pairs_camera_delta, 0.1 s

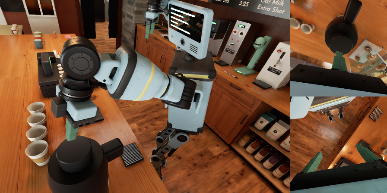R 28 -379 910, -13 79 60, -27 56 -79, 110. L -191 99 390, -31 85 43, 67 51 -54, 0. Camera 1719, 12 -79 -60

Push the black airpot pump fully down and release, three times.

R: position x=+0 y=+0 z=+0 | L: position x=-3 y=+4 z=-2 rotation rx=-0.2 ry=-0.9 rz=-0.2
